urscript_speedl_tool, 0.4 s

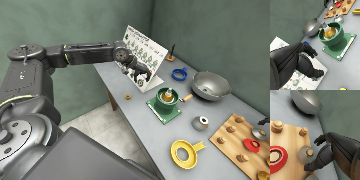R 614 514 170, 0 100 0, 10 0 99, 69, tips 12 -2 104, 20 80 105, 5 80 105, -8 34 55, -18 33 50. L 35 416 412, 0 100 0, -98 0 -21, 46, tips 12 -10 105, 20 -68 105, 5 -69 105, -8 -34 55, -18 -33 50. Base. Head 28 50. Camera 1339, 0 77 64, 100 0 0

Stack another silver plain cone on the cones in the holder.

speedl(in_tool([0.005, 0.002, -0.002, 0.00, 0.00, 0.00]), a=5) # right
rq_move(34) # right
set_thumb([0.000, 0.000, 0.000]) # right
set_index([0.000, 0.000, 0.000]) # right
set_middle([0.000, 0.000, 0.000]) # right
set_ring([0.000, 0.000, 0.000]) # right
set_little([0.000, 0.000, 0.000]) # right
speedl(in_tool([0.000, 0.000, 0.000, 0.00, 0.00, 0.00]), a=5) # left
rq_move(108) # left
set_thumb([0.000, 0.000, 0.000]) # left
set_index([0.000, 0.000, 0.000]) # left
set_middle([0.000, 0.000, 0.000]) # left
set_ring([0.000, 0.000, 0.000]) # left
set_little([0.000, 0.000, 0.000]) # left
set_base([0.000, 0.000, 0.000])
set_head([0.00, 0.00])
